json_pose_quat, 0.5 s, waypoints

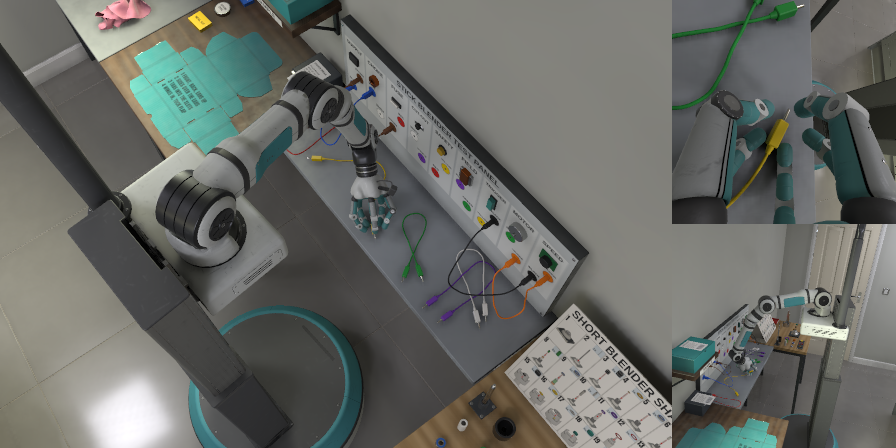R 478 -10 28, -38 -57 -73, -66 72 -21, 42, tips 0 -30 147, 29 -9 147, 17 23 146, -16 23 146, -26 -9 146. Base. Camera -69 -649 1692, 25 38 -89, 75 -66 -7
{"arm": {"position": [0.478, -0.010, 0.028], "rotation": [0.294, 0.301, -0.880, 0.222], "gripper": 0.042, "thumb": [0.000, -0.030, 0.147], "index": [0.029, -0.009, 0.147], "middle": [0.017, 0.023, 0.146], "ring": [-0.016, 0.023, 0.146], "little": [-0.026, -0.009, 0.146]}, "base": [0.000, 0.000, 0.000]}

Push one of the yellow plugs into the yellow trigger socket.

{"arm": {"position": [0.478, -0.010, 0.024], "rotation": [0.295, 0.301, -0.879, 0.222], "gripper": 0.000, "thumb": [0.000, -0.004, 0.136], "index": [-0.004, 0.001, 0.131], "middle": [-0.002, -0.003, 0.130], "ring": [0.002, -0.003, 0.130], "little": [0.004, 0.001, 0.131]}}
